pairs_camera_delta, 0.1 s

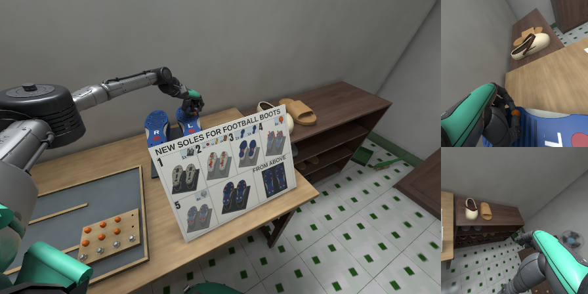R 462 -156 138, 3 71 70, 34 -67 66, 96, tips 15 -12 123, 21 106 124, 4 106 125, -13 107 122, -28 104 102. L -110 -140 742, 3 71 70, -69 52 -50, 4, tips 17 -33 107, 18 -58 109, 7 -45 63, -11 -43 56, -22 -42 51. Base. Head 20 39. Camera 555, -4 -71 -70

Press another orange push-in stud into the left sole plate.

R: position x=+0 y=+0 z=+0 | L: position x=+0 y=-2 z=-1 rotation rx=+0.1 ry=+0.0 rz=-0.1 grip=-4 thumb thumb_x=+1 thumb_y=-5 thumb_z=-3 index index_x=+1 index_y=+6 index_z=-3 middle middle_x=+0 middle_y=+0 middle_z=+0 ring ring_x=+0 ring_y=+0 ring_z=+0 little little_x=+1 little_y=+0 little_z=+0 | base forward=+0 left=+0 turn_left=+0.0
